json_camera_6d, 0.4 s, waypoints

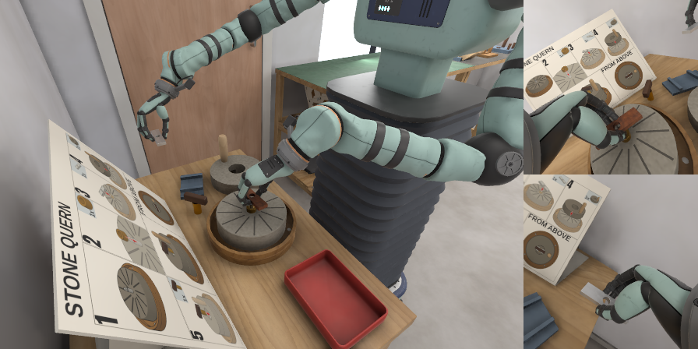R -283 -103 724, 10 95 30, -86 24 -45, 17, tips 13 22 104, 19 52 106, 4 52 105. L -21 44 559, -23 64 73, 84 -25 48, 17, tips 13 -22 104, 18 -52 106, 3 -52 105. Base. Camera 1262, 1 -81 -58
{"right": {"position": [-0.283, -0.103, 0.724], "rotation": [0.494, 0.217, -0.842, -0.863, 0.237, -0.446], "gripper": 0.017, "thumb": [0.013, 0.022, 0.104], "index": [0.019, 0.052, 0.106], "middle": [0.004, 0.052, 0.105]}, "left": {"position": [-0.021, 0.044, 0.559], "rotation": [-0.488, -0.726, 0.484, 0.843, -0.249, 0.477], "gripper": 0.017, "thumb": [0.013, -0.022, 0.104], "index": [0.018, -0.052, 0.106], "middle": [0.003, -0.052, 0.105]}, "base": [0.000, 0.000, 0.000]}

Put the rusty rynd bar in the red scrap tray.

{"right": {"position": [-0.283, -0.103, 0.724], "rotation": [0.495, 0.218, -0.841, -0.863, 0.237, -0.446], "gripper": 0.002, "thumb": [0.015, 0.037, 0.100], "index": [0.018, 0.045, 0.103], "middle": [0.004, 0.045, 0.102]}, "left": {"position": [0.024, 0.066, 0.507], "rotation": [-0.488, -0.727, 0.483, 0.843, -0.250, 0.477], "gripper": 0.002, "thumb": [0.014, -0.036, 0.101], "index": [0.017, -0.043, 0.103], "middle": [0.003, -0.046, 0.103]}, "base": [0.000, 0.000, 0.000]}
